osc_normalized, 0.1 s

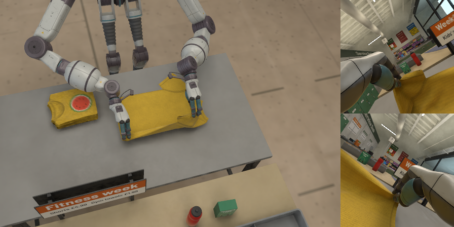R 876 -173 68, 65 0 -76, 76 0 65, 0, tips 21 47 153, 31 62 155, 5 61 155. L 872 187 149, 64 1 -77, -77 0 -64, 0, tips 20 -49 154, 30 -67 156, 5 -63 155. Base. Camera 1715 -312 1795, -46 20 -87, 27 96 7

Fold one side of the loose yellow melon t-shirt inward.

[-0.011, -0.004, -0.003, 0.000, 0.000, 0.000, 1.00, 0.000, 0.000, 0.000, 0.000, 0.000, 0.000, 0.000, 0.000, 0.000, -0.036, -0.001, -0.029, 0.000, 0.000, 0.000, 1.00, 0.000, 0.000, 0.000, 0.000, 0.000, 0.000, 0.000, 0.000, 0.000, 0.000, 0.000, 0.000]
